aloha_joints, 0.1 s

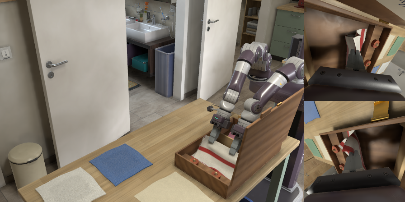R joints -13 52 13 65 -20 22 -59, 677 -71 102, 51 -1 -86, -86 1 -51, 2. L joints -16 52 17 58 -19 23 -59, 679 45 98, 51 -1 -86, 86 -1 51, 3. Torso joints 763. Base. Camera 1711 579 953, -61 -63 -47, -72 70 0
[-0.275, 0.903, 0.303, 1.018, -0.339, 0.410, -1.031, 0.03, -0.234, 0.904, 0.228, 1.130, -0.352, 0.377, -1.026, 0.03, 0.763, 0.000, 0.000, 0.000]

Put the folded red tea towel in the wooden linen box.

[-0.278, 0.913, 0.297, 1.035, -0.283, 0.452, -1.079, 0.05, -0.238, 0.916, 0.222, 1.141, -0.294, 0.418, -1.076, 0.00, 0.763, 0.000, 0.000, 0.000]
